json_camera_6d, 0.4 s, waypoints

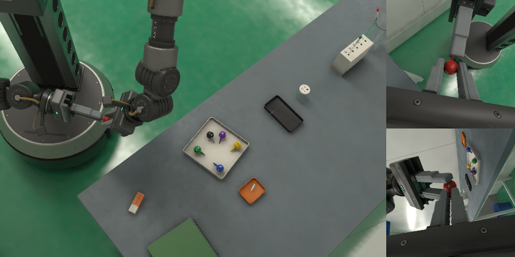R -268 -35 1209, 96 28 5, -16 38 91, 5. L -236 -24 1203, -67 16 72, 23 -88 42, 22. Camera 1246, 7 -41 -91
{"right": {"position": [-0.268, -0.035, 1.209], "rotation": [-0.232, 0.880, -0.414, -0.163, 0.384, 0.909], "gripper": 0.005}, "left": {"position": [-0.236, -0.024, 1.203], "rotation": [-0.701, -0.449, -0.553, 0.233, -0.878, 0.417], "gripper": 0.022}}

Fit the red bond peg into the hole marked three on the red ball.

{"right": {"position": [-0.257, -0.032, 1.209], "rotation": [-0.233, 0.879, -0.415, -0.163, 0.385, 0.908], "gripper": 0.000}, "left": {"position": [-0.238, -0.025, 1.204], "rotation": [-0.697, -0.452, -0.557, 0.236, -0.878, 0.417], "gripper": 0.000}}
